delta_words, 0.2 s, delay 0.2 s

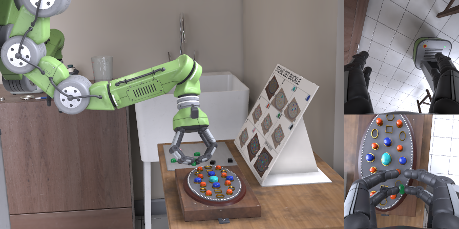R 42 468 1412, 7 91 -41, -98 0 -17, 7, tips 18 -12 131, 18 12 131, -18 12 131, -18 -12 131. L -458 455 2163, 0 100 0, 48 0 -88, 126, tips 18 74 147, 18 -74 147, -18 -74 147, -18 74 147. Base. Camera 541, -1 23 97, 100 4 0

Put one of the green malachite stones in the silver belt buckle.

R right 9 near 90 cw 10 open 1t500500500i500500500m500495498r500504498 L right 0 tipaway 0 B500500500
